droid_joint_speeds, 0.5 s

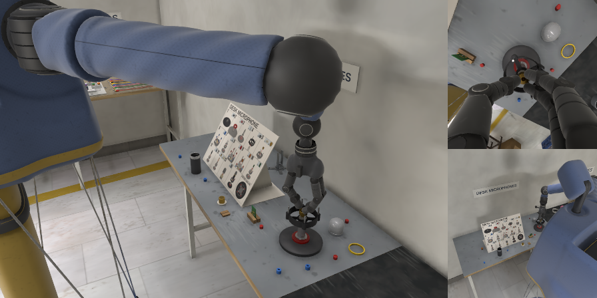R joints 89 67 -110 109 -71 -10 -161, 638 -499 149, 1 -4 -100, 37 -93 4, 5, tips 0 -14 176, 15 13 178, -15 13 177. Torso joints 871. Base. Camera -54 -1106 797, 50 74 -45, 82 -57 -3

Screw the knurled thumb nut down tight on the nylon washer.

[-0.05, -0.03, 0.03, -0.05, -0.01, 0.01, 0.92, 1.00, 0.000, 0.005, -0.002, 0.000, -0.003, -0.002, 0.000, -0.005, -0.001, 0.000, 0.000, 0.000, 0.000]
